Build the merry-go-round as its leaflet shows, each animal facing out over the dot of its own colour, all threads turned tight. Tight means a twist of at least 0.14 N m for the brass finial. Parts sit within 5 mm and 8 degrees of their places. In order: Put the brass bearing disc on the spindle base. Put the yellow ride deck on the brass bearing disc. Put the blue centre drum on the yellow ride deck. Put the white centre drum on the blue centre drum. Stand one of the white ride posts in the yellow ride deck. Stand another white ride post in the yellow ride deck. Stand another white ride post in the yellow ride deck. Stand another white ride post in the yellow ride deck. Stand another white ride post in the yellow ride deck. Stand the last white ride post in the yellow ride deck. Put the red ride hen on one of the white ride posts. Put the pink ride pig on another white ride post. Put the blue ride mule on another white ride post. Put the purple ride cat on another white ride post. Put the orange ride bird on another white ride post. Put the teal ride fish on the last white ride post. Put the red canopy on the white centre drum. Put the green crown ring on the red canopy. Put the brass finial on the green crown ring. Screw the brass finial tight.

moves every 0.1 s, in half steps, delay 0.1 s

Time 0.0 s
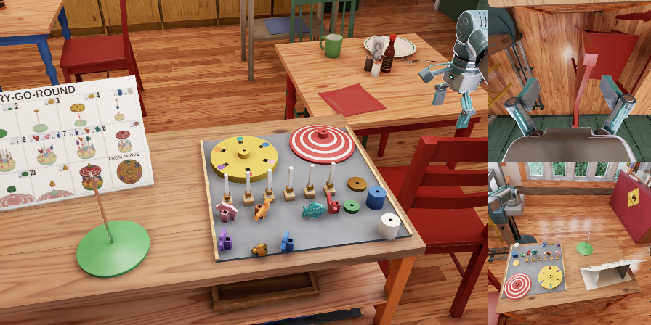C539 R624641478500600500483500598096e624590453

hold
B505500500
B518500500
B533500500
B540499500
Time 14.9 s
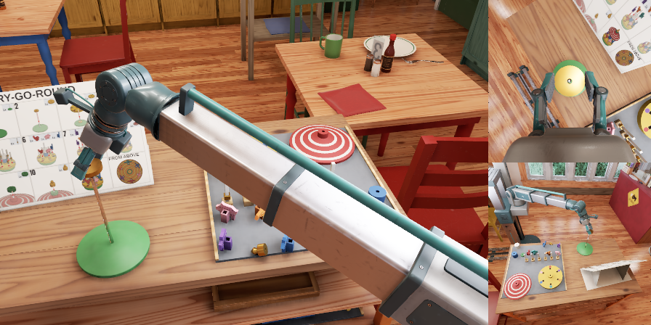C539 R418629419448584517531499595050e468586394

R500514498
R500514498
R500514500
R500514500
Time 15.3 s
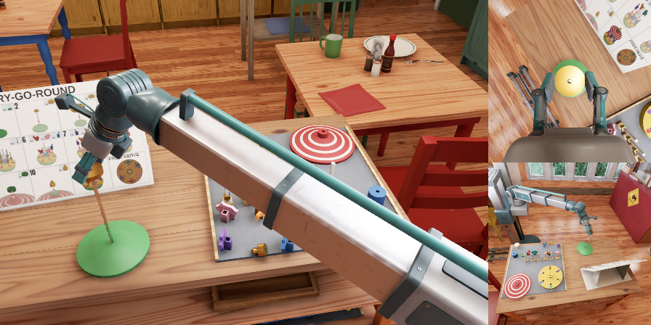C539 R418631418448584518531499595050e468589394

R500514500
R500512500
hold
hold
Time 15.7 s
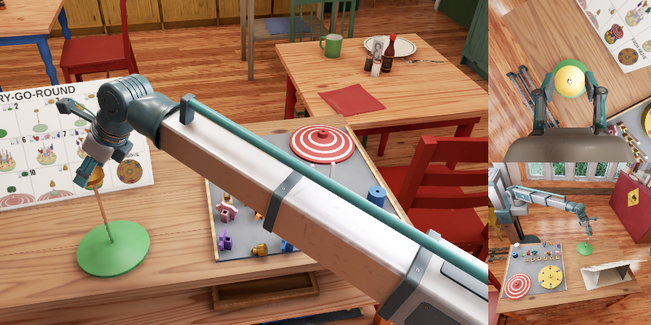C539 R418634418448584517531500595050e468591394

hold
hold
R502516500
R502536500498500500500
R500564500
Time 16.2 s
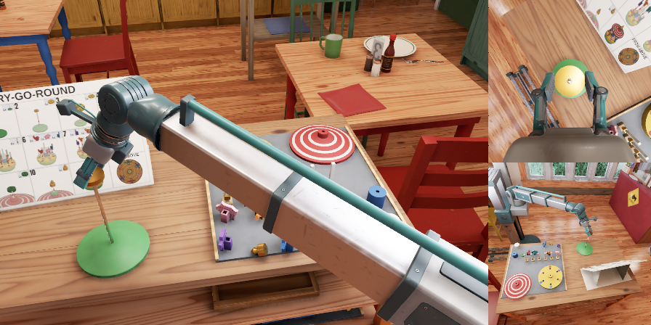C539 R418634418448584517531499595050e468591394

R500580500
R500590500
R500594498
R500594498
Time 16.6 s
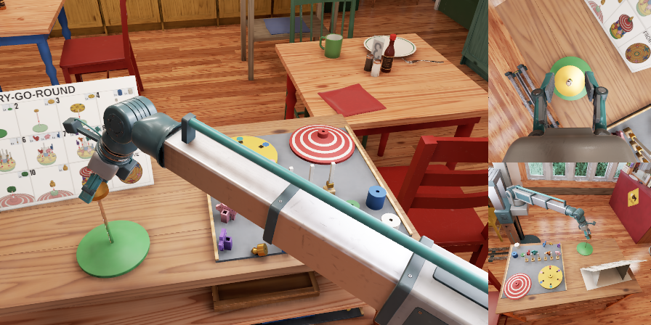C539 R418646418448584517531500595050e468602394

R500594498
R502596500
R500596500
R500596500
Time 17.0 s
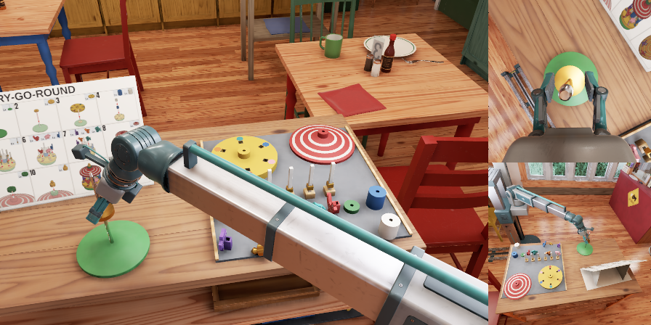C539 R418662418448584517531500595050e468615394

R500592500
R500582500
R500570500
R502550500
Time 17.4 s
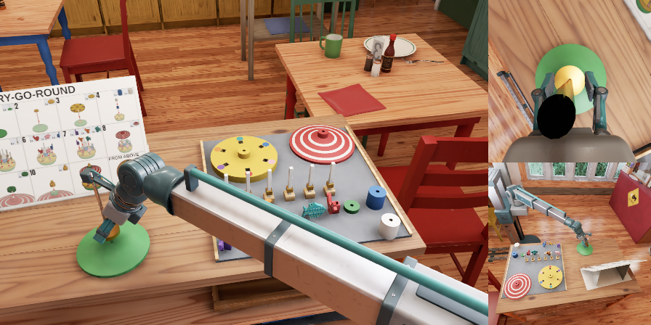C539 R418677418448584517531500595050e468629394

R500534500
hold
hold
hold
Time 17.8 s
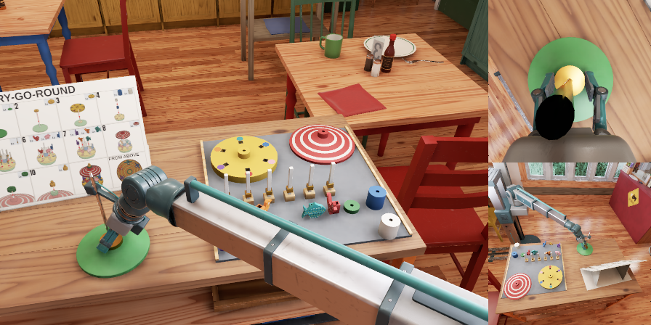C539 R418684418448584517531500595050e468635394

hold
R500502500500500500514
hold
hold
hold
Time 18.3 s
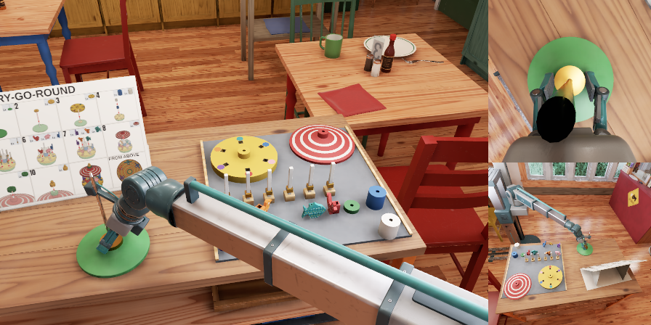C539 R418685418448584517531500595056e468635394

hold
hold
R504488498
R510470497
R526444498
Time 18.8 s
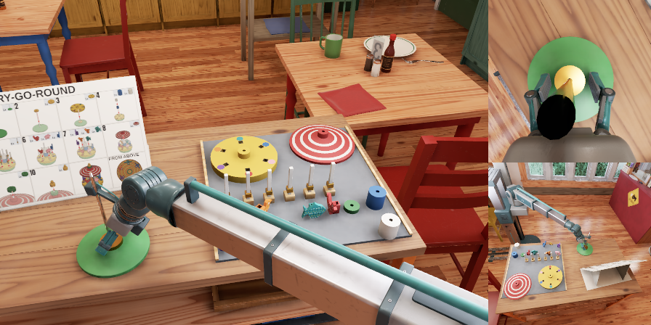C539 R418684418448584517531500595064e468635394

R544418505
R564414527500500500497
R582432556
R592458585
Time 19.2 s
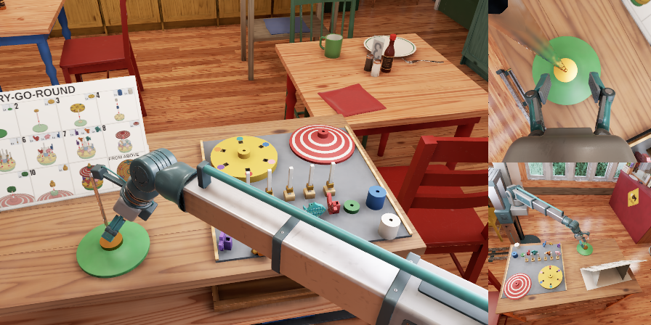C539 R426672420448584517531500595063e473625394

R597482601
R598494609
R598502611
R598504613502502500496
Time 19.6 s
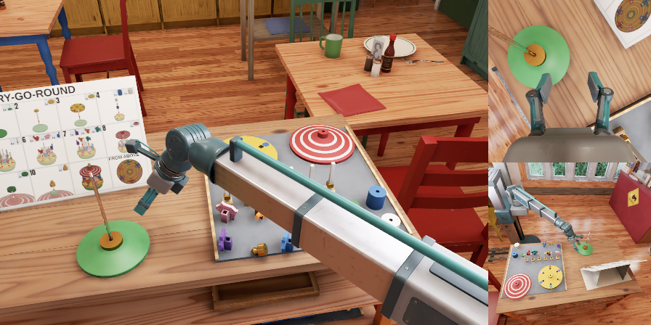C539 R441668436448584517531500595061e487621407

R598504613
R600504612
R600502612
R598504611500500500497
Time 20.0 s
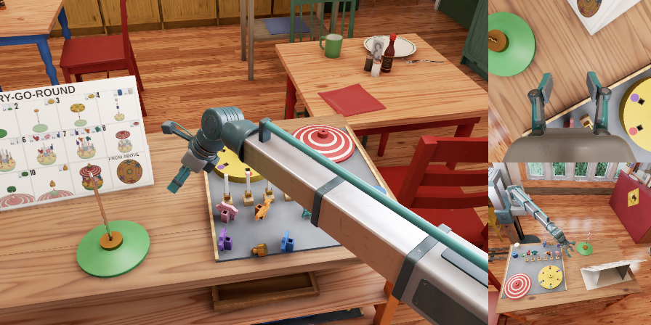C539 R458669454448584517532500595057e501622423

R598502611
R598504611
R598504611
R598504613500502500496
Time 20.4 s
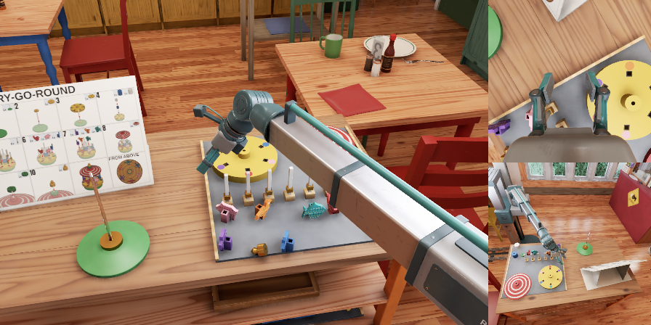C539 R474669472448584517532500595054e515622439

R598504611
R593502605
R582504592
R563508571
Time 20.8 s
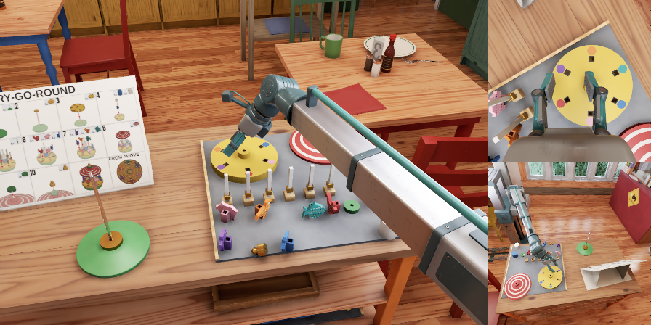C539 R490670490448584518532500595050e529623456

R541520545
R522522526
hold
R504508504
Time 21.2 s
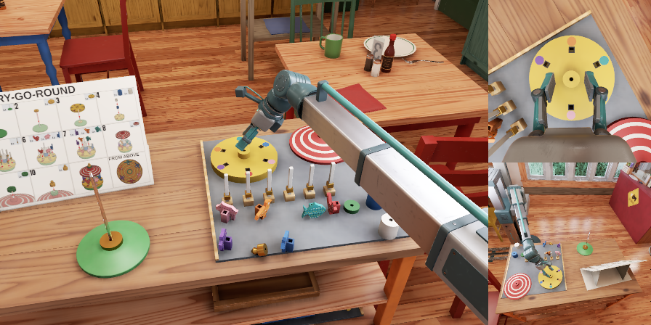C539 R497673498448584517532500595050e536624464

hold
hold
hold
R500512500
R500526500
